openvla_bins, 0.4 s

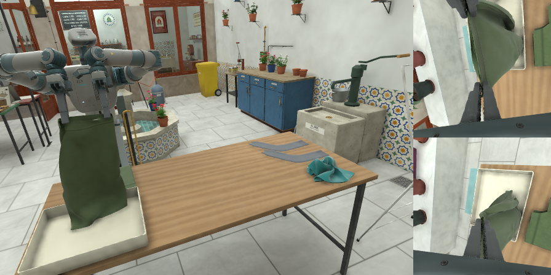R -554 -66 947, 23 97 -8, -28 15 95, 6. L -410 -91 996, 23 97 -8, -28 15 95, 6. Base. Camera 728, -7 -92 -39

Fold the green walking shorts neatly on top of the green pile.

120 135 148 134 127 130 14 120 136 149 134 127 130 13 128 128 128
